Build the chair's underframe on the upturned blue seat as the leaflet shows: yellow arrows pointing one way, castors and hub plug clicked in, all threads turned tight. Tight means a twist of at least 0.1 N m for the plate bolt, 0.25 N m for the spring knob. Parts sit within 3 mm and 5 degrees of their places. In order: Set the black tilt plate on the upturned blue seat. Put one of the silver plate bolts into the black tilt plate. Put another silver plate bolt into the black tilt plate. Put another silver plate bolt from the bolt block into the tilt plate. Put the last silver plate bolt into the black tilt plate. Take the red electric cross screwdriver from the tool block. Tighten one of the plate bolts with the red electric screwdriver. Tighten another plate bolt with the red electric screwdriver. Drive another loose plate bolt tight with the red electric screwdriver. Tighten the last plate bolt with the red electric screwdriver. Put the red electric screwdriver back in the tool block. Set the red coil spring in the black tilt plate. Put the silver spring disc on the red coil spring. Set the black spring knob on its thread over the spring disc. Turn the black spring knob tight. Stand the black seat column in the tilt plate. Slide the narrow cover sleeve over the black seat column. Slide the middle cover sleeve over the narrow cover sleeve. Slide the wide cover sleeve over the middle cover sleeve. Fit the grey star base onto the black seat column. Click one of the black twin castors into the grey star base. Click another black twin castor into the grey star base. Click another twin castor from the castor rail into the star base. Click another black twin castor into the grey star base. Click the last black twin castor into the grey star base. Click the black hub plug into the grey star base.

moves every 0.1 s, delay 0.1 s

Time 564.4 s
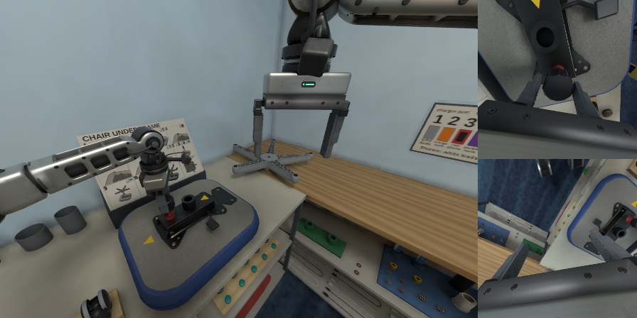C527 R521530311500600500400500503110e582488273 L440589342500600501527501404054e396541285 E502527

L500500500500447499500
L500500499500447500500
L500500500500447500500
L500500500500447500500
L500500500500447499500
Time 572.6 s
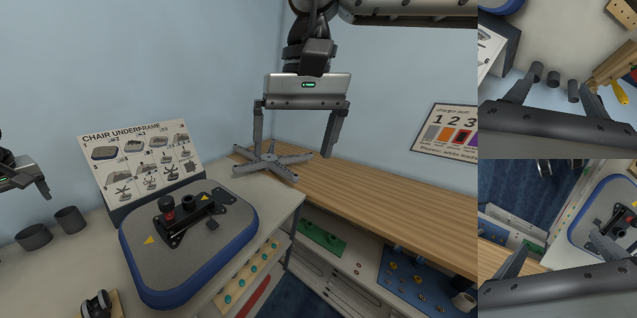C527 R521530311500600500400500503110e582488273 L360571318471595514455499411080e370535242 E502527

L441495478503498505500
L441495477502498505500
L442495477502498505500
L443495477502498505500
L443494476502498505500
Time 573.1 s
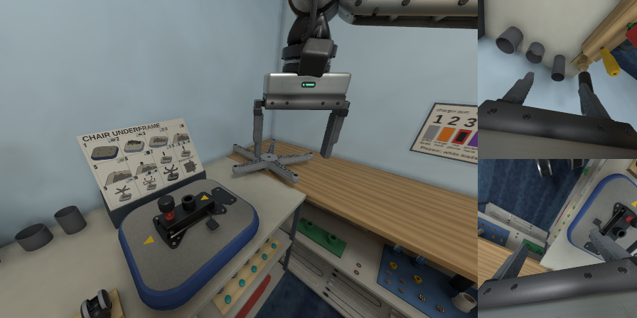C527 R521530311500600500400500503110e582488273 L328569306463591517458500409080e368535230 E502527

L443494475502498505500
L445495475502498505500
L453496478501498505500
L463496482501499504500
L476497488
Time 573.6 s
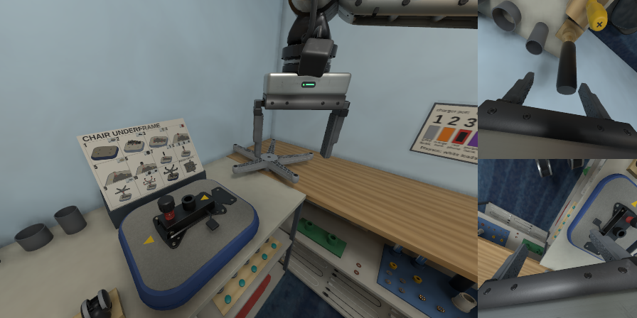C527 R521530311500600500400500503110e582488273 L300566293455588518461499408080e368534228 E502527

L487498494501499502500
L495499499
hold
L500500500
hold
L499503500
L493517500500499499500
